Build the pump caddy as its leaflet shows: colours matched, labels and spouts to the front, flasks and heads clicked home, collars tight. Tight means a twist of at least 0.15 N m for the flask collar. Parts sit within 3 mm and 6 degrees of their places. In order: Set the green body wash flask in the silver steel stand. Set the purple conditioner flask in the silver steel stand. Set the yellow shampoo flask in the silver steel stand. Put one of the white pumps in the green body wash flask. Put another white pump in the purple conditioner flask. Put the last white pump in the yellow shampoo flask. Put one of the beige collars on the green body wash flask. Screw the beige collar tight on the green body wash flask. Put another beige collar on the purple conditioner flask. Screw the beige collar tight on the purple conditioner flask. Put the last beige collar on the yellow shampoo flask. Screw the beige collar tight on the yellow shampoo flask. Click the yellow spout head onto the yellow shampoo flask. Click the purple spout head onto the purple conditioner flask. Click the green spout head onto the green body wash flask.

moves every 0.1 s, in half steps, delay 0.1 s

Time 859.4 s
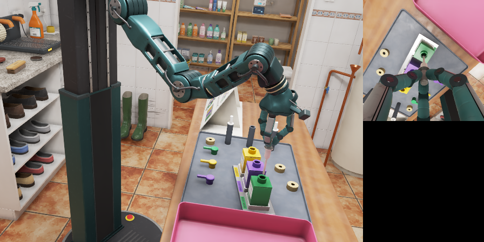C526 R566610461501600501400501501008t500489652i512507652m490506653e506587498

R500502500
R501506503499500502500
R503514504
R503520504497500501500
R501532503
R500544500
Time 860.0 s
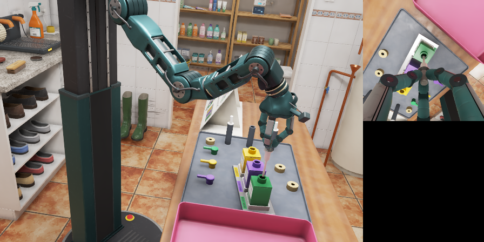C526 R567613461500600500400500501008t500489652i512507652m490506653e506589500

R498556499
R500556500
R500552500
R500542500
R500538500
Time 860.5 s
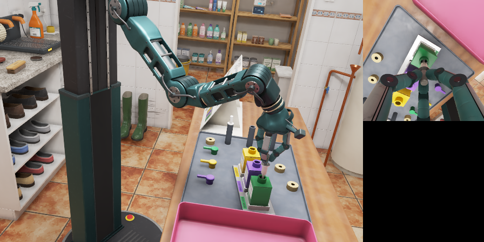C526 R567625461500600500400500501008t500489652i512507652m490506653e503594502

R500534500
R500530500
R500524500
R500518500
R500512500
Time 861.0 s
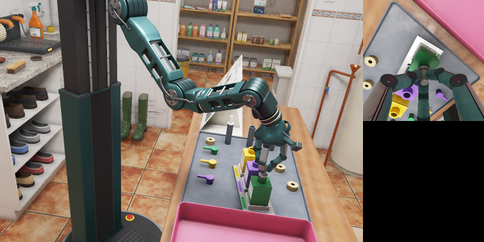C526 R566634461500600500400500501008t500489652i512507652m490506653e501596503

hold
hold
R500500500500502500500t500505498i494497497m506496497
R500500500500504500500t500502499i498499499m502499499
R500500500500506500500t500499500i501500500m499500500
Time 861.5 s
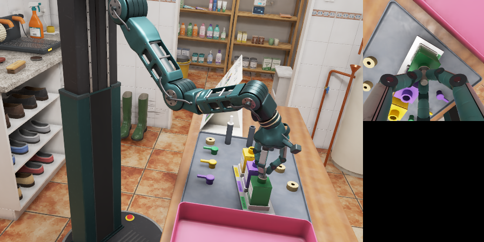C526 R567635461500600500400500503008t500488653i512507652m490506653e501597503

Rt500499500i501501500m499501500
R499500502500504500500t500498500i502501500m498501500
Rt500498500i502501500m498501500
Rt500494500i505503500m494503500
Rt500489500i509505500m490506500
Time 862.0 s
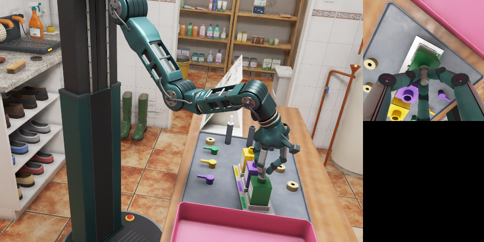C526 R566635461500600500400500506014t500486653i514508652m488507653e501597504

Rm491505499
R500490500i505503500
R502476501
R504460509496498495500t500499500
R507450522489494486500
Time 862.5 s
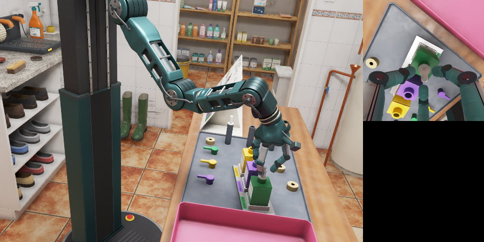C526 R567632462501600499400501506034t500475653i522513652m478513652e501597504

R514454552479488467500
R524466582467484450500
R531478608464480439500
R535486621465476437500
R538492625473474443500
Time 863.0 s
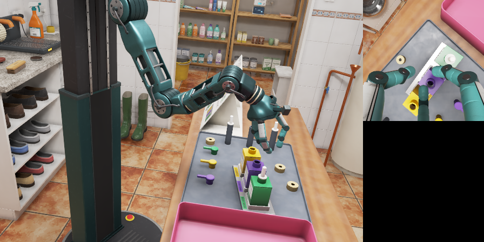C526 R573622479539590478408537488034t500475653i522513652m478513652e491611518

R542498625482472452500
R544502621489472468500
R546506622497474485500
R548508621503474504500
R548508621507472522500
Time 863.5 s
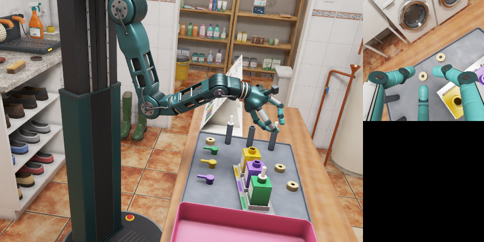C526 R585622511567572481428558463034t500475653i522513652m478513652e478621535

R550508622509472540500
R551512620508474556500
R548514612505476565500
R545514601503478569500
R535512581502484562500
